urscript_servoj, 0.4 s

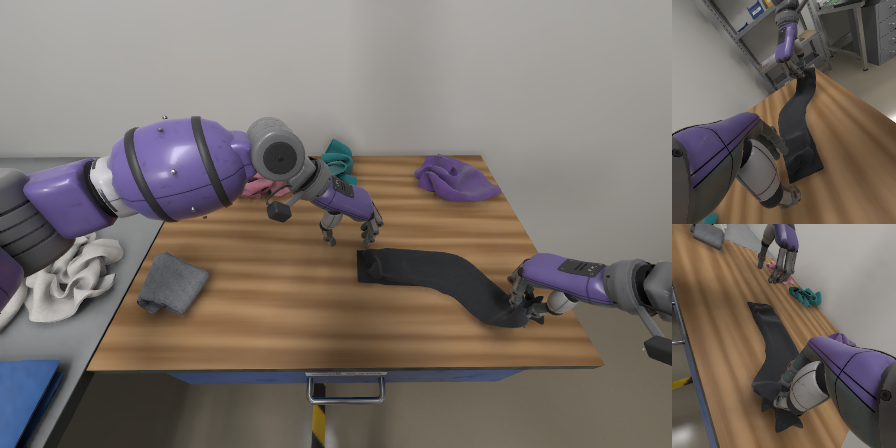R joints 87 98 -89 131 73 -32 2, 348 -311 872, -5 -3 -100, 83 56 -5, 0, tips 14 36 125, 20 52 126, 3 52 125, -12 47 122. L joints 97 32 -82 101 86 -55 -21, 465 -25 903, 0 0 -100, -10 99 0, 48, tips 15 -15 124, 21 -79 126, 4 -79 125, -13 -79 122. Torso joints 425. Base. Head 0 50. Camera 166 0 1303, 64 0 -77, 0 -100 0
servoj([1.5180, 1.7185, -1.5574, 2.2787, 1.2671, -0.5569, 0.0418]) # right
rq_move(254) # right
set_thumb([0.014, 0.036, 0.125]) # right
set_index([0.020, 0.052, 0.126]) # right
set_middle([0.003, 0.052, 0.125]) # right
set_ring([-0.012, 0.047, 0.122]) # right
servoj([1.7017, 0.5659, -1.4298, 1.7613, 1.5022, -0.9665, -0.3592]) # left
rq_move(127) # left
set_thumb([0.015, -0.015, 0.124]) # left
set_index([0.021, -0.079, 0.126]) # left
set_middle([0.004, -0.079, 0.125]) # left
set_ring([-0.013, -0.079, 0.122]) # left
set_torso([0.425])
set_base([0.000, 0.000, 0.0000])
set_head([-0.0010, 0.8714])

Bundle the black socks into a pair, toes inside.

servoj([1.5543, 1.6441, -1.4875, 2.2685, 1.2885, -0.7085, 0.0873]) # right
rq_move(255) # right
set_thumb([0.019, 0.070, 0.110]) # right
set_index([0.020, 0.033, 0.117]) # right
set_middle([0.004, 0.043, 0.121]) # right
rq_move(126) # left
set_index([0.021, -0.078, 0.126]) # left
set_middle([0.004, -0.078, 0.125]) # left
set_base([0.000, 0.000, -0.0001])
set_head([-0.0020, 0.8685])
